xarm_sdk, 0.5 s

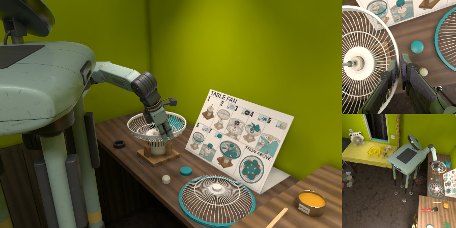R 336 -406 164, 24 -32 -91, -95 -26 -16, 8. Base. Camera -662 -309 664, 92 -11 -38, -12 -99 -2
arm.set_servo_cartesian([335.5, -406.5, 164.1, -169.8, -21.6, -78.7])
arm.set_gripper_position(57)
base.move(0.0, 0.0, 0.0)

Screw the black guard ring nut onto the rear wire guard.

arm.set_servo_cartesian([342.0, -385.1, 193.5, -170.6, -21.7, -75.5])
arm.set_gripper_position(475)
